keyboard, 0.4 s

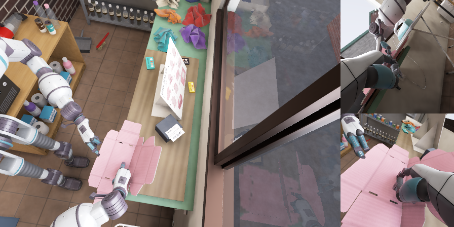R -147 1103 131, -14 99 2, 32 2 95, 0, tips 44 96 117, 41 140 148, 8 50 80. L -291 1147 333, 57 79 -22, -40 50 77, 0, tips 44 -96 117, 41 -134 150, 7 -50 80. Base. Camera 1949, 10 90 43, 99 -11 0

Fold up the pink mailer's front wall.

R> index -1 -5 1 L> d7 r39 s1 i3 j6 index 0 -2 0
